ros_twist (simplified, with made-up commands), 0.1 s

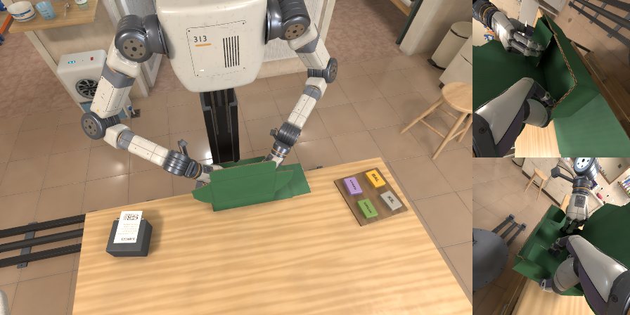R 290 -77 859, 1 4 -100, 2 100 4, 59, tips 15 10 125, 24 84 125, 7 83 122, -10 40 66, -21 39 59. L 330 122 835, 45 7 -89, -17 98 -1, 0, tips 13 -36 124, 23 -47 125, 6 -49 124, -10 -43 56, -22 -42 51. Base. Camera 804 -64 1762, -56 8 -82, 19 98 -4

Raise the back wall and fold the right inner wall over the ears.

right_twist: {linear: {x: 0.000, y: -0.016, z: -0.003}, angular: {x: 0.00, y: 0.00, z: 0.00}}
right_gripper: {position: 0.057}
right_thumb: {thumb_x: 0.000, thumb_y: 0.000, thumb_z: 0.000}
right_index: {index_x: 0.000, index_y: 0.000, index_z: 0.000}
right_middle: {middle_x: -0.003, middle_y: 0.000, middle_z: 0.010}
right_ring: {ring_x: 0.000, ring_y: 0.000, ring_z: 0.000}
right_little: {little_x: 0.000, little_y: 0.000, little_z: 0.000}
left_twist: {linear: {x: 0.000, y: 0.000, z: 0.000}, angular: {x: 0.00, y: 0.00, z: 0.00}}
left_gripper: {position: 0.000}
left_thumb: {thumb_x: 0.000, thumb_y: 0.000, thumb_z: 0.000}
left_index: {index_x: 0.000, index_y: 0.000, index_z: 0.000}
left_middle: {middle_x: 0.000, middle_y: 0.000, middle_z: 0.000}
left_ring: {ring_x: 0.000, ring_y: 0.000, ring_z: 0.000}
left_little: {little_x: 0.000, little_y: 0.000, little_z: 0.000}
cmd_vel: {linear: {x: 0.000, y: 0.000}, angular: {z: 0.00}}
